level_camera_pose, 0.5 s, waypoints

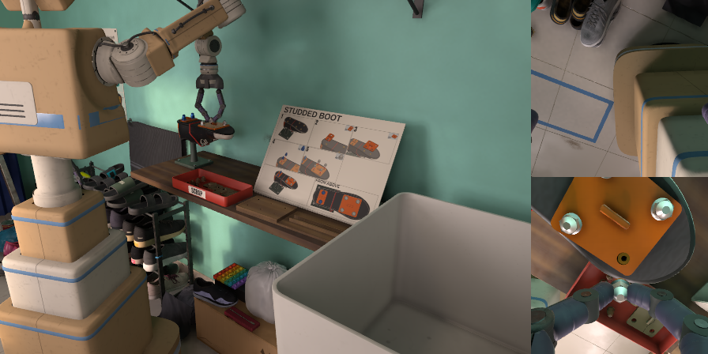R -186 306 1399, 0 100 -1, 99 0 -13, 7, tips 0 -12 145, 0 12 146. L -741 542 1419, 0 100 0, 97 0 -26, 126, tips 0 75 146, 0 -74 147. Base. Camera 1269, 0 35 94, 100 0 0
R454577600500600499599500487007t500500500i500500500 L315636605500600500597500474126t500500500i500500500 B500500500

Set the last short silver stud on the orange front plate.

R455579604500600500600500497000t500519490i500472485
